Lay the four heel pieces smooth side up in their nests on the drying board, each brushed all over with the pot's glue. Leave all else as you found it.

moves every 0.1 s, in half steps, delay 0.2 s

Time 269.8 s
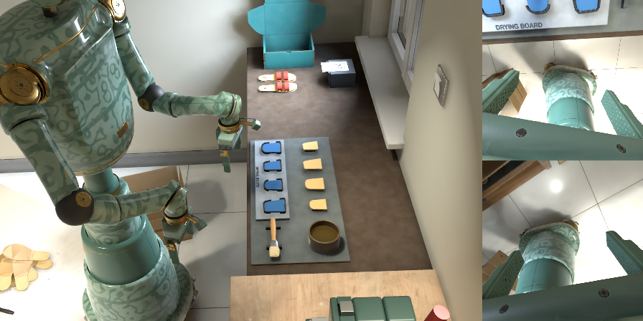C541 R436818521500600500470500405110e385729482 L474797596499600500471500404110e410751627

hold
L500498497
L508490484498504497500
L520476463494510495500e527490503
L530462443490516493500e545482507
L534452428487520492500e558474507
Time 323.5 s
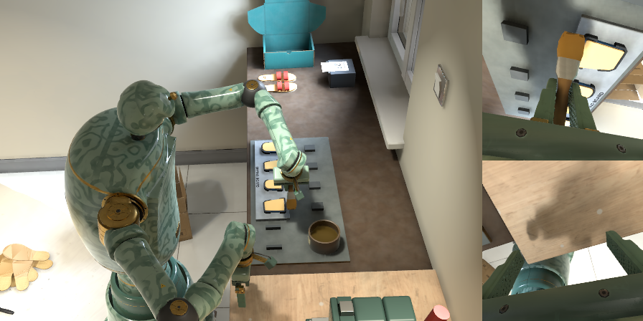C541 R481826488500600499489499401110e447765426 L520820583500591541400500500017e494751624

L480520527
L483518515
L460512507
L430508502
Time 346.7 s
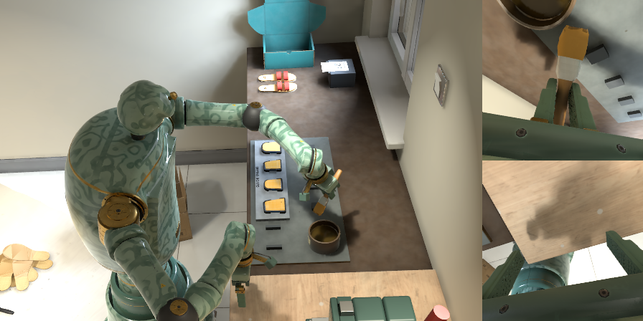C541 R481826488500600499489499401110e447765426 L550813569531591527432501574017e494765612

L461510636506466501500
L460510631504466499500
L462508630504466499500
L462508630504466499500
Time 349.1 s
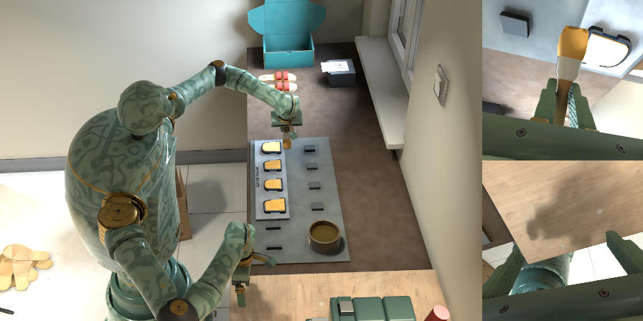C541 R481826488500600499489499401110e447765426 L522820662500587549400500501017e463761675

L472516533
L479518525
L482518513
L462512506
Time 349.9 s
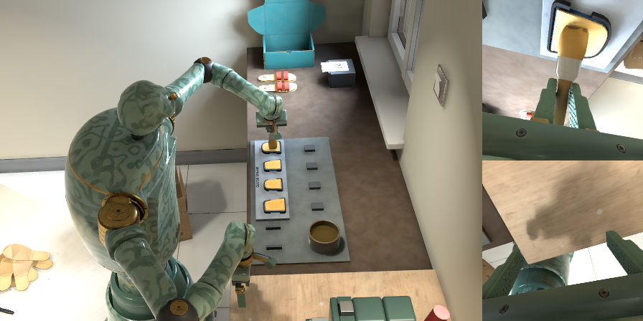C541 R481826488500600499489499401110e447765426 L507825669501587549400501501017e450762682

L547500500
L577500500
L570500501
L512500499
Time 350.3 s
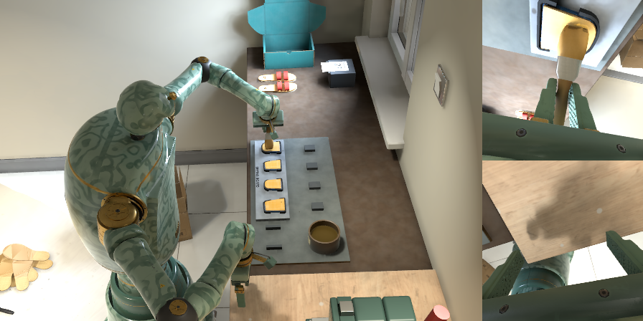C541 R481826488500600499489499401110e447765426 L508825669500587549400499501017e448762683

L450500500
L420500502
L422500505
L455496516
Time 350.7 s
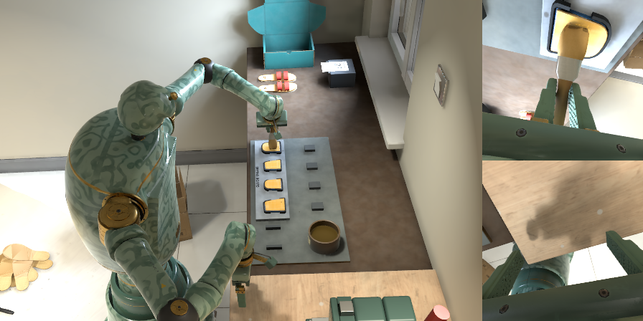C541 R481826488500600499489499401110e447765426 L504825669501587549400501501017e446762684

L486494528
L497498532
L503504530
L531504519
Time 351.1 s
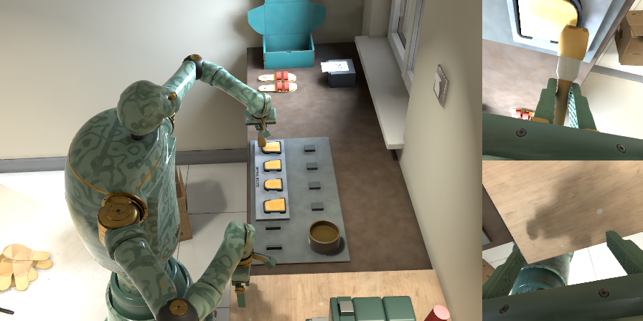C541 R481826488500600499489499401110e447765426 L499824673500587549400500500017e441760686

L564500505
L579500499
L568500497e552506476
L509500498e508496497
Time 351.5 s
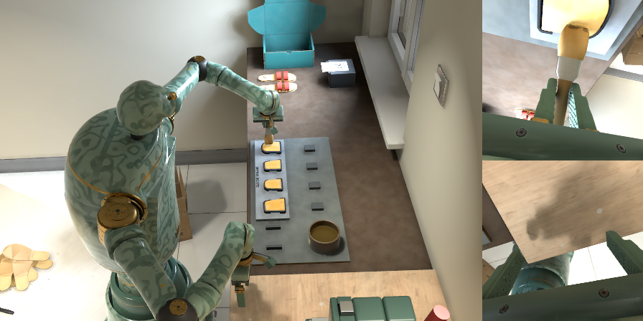C541 R481826488500600499489499401110e447765426 L508825677500587549400499500017e444761684

L451500501e463490517
L422500503
L427500502
L484500499
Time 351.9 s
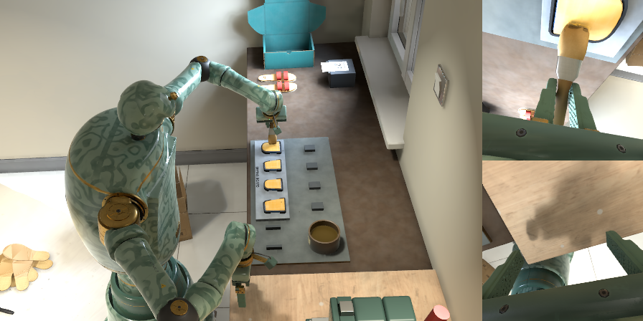C541 R481826488500600499489499401110e447765426 L505825677501587549400501501017e443760685

L546500498
L576500499
L574498500
L547486500
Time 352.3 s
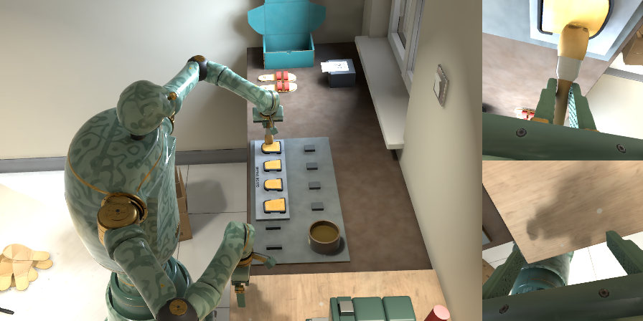C541 R481826488500600499489499401110e447765426 L508825677500587549400499501017e444761684

L521470495
L513454471
L518448444
L525456432
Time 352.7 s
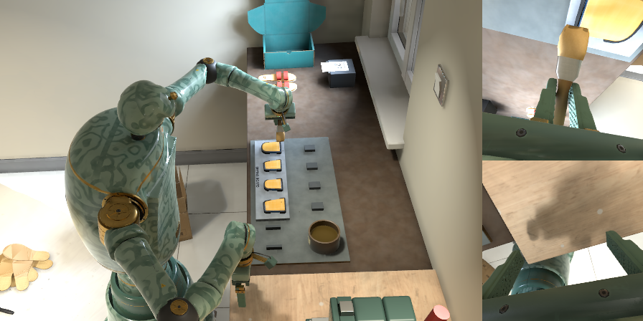C541 R481826488500600499489499401110e447765426 L517821675500587549400500500017e453762681

L523470436
L513484463
L502496489
hold
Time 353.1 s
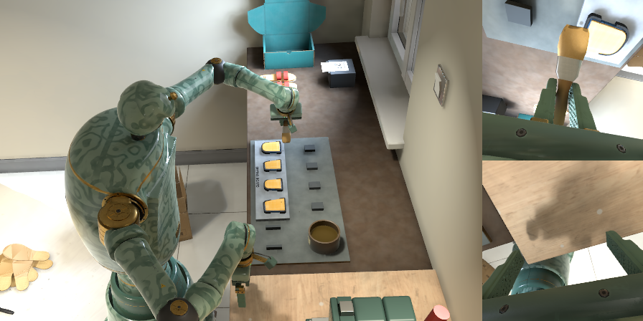C541 R481826488500600499489499401110e447765426 L522813662500587549400500501017e461759676

hold
L500498500
hold
hold
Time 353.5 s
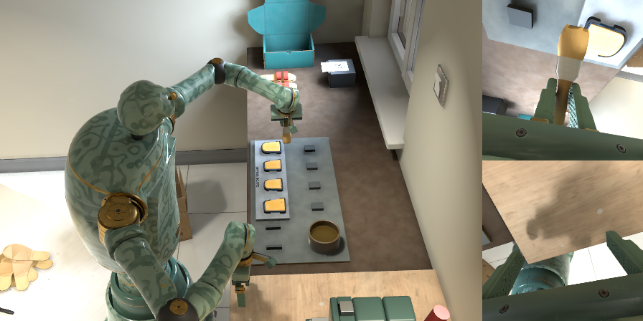C541 R481826488500600499489499401110e447765426 L522813661500587549400500501017e462759675

hold
L492512509502500499500
L483526517
L475540526503500500500
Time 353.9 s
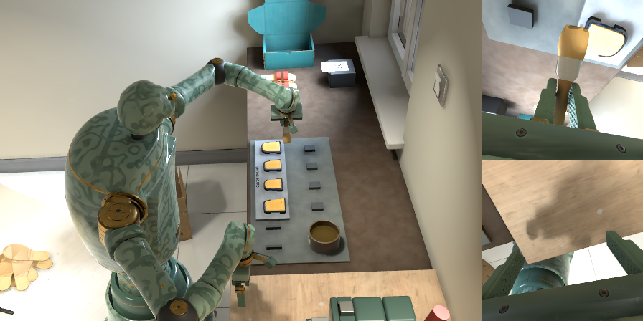C541 R481826488500600499489499401110e447765426 L522813662500587549400500501017e462759675

L473548530503500500500
L478544524503500500500
L482530513
L465514506
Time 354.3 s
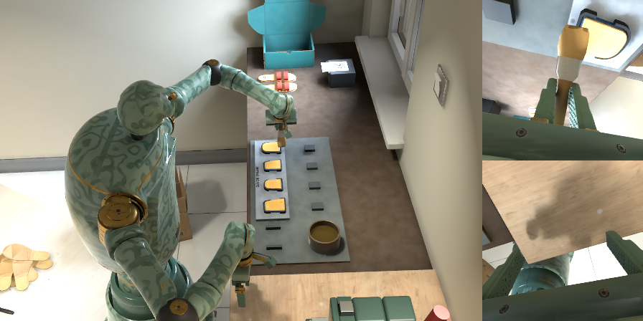C541 R481826488500600499489499401110e447765426 L517822667500586551400500500017e458762678

L441504501
L428502501
L437502502
L487502502
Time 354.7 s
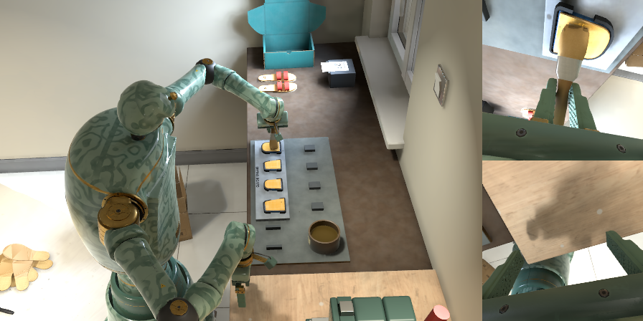C541 R481826488500600499489499401110e447765426 L508825668501586551400501501017e451763681

L540502500
L572500499e551504475
L573500501e550502473
L545496514e525500487
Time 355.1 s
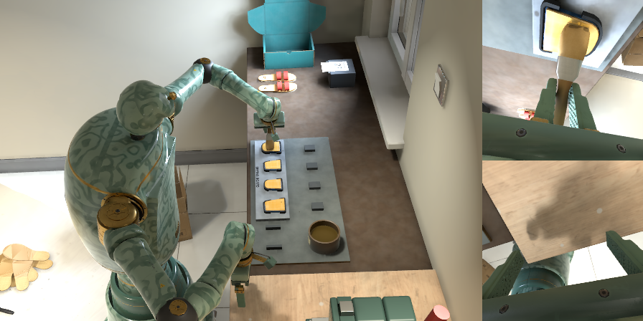C541 R481826488500600499489499401110e447765426 L508825669500586551400499501017e450762682

L511492529
L500496537
L496502535
L481504521
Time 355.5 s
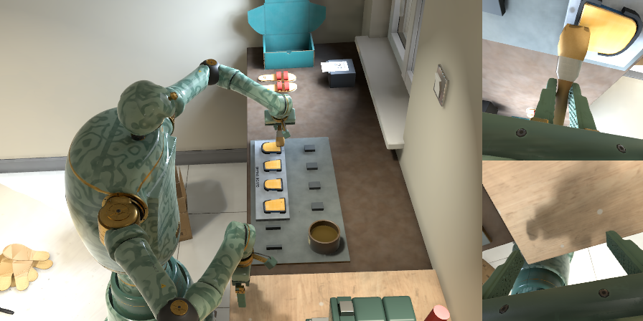C541 R481826488500600499489499401110e447765426 L516825673500586552400500501017e455762679

L473500507
L496498501
L523500501
L507500500
